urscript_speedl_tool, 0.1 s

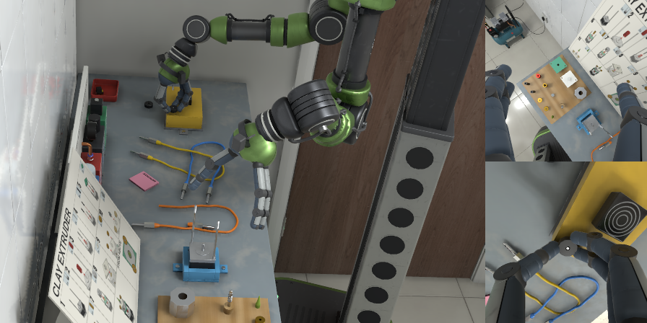R -52 1217 1828, 3 100 2, 79 -4 61, 14, tips 0 -16 144, 12 14 145, -12 16 146. L 78 917 1086, -34 83 -44, -79 0 61, 126, tips 0 75 145, 12 -74 147, -12 -74 147. Base. Camera 1281, 7 60 80, 99 -12 0

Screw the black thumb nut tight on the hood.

speedl(in_tool([0.002, -0.006, -0.013, -0.07, 0.02, -0.89]), a=5) # right
rq_move(223) # right
set_thumb([0.000, -0.015, 0.002]) # right
set_index([0.000, 0.013, 0.001]) # right
set_middle([0.000, 0.011, 0.001]) # right
speedl(in_tool([0.000, 0.000, 0.000, 0.00, 0.00, 0.00]), a=5) # left
rq_move(0) # left
set_thumb([0.000, 0.000, 0.000]) # left
set_index([0.000, 0.000, 0.000]) # left
set_middle([0.000, 0.000, 0.000]) # left
set_base([0.000, 0.000, 0.00])
